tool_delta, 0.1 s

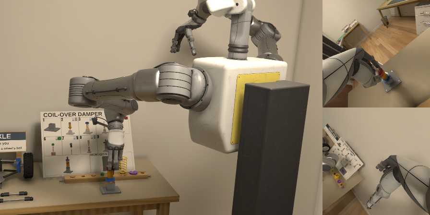R 104 150 1879, 0 100 0, -65 0 76, 104, tips 9 -10 133, 25 112 135, 7 113 135, -11 113 131. L -164 621 1685, 1 100 0, -21 0 98, 13, tips 16 -36 133, 26 -71 136, 6 -60 132, -12 -47 60. Base. Camera 734, 1 21 98, 100 -6 0

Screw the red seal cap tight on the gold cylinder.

R500500500500500500500t500500500 L501500501500501516487t500472489i497523491m500502499r500500500 B500500500
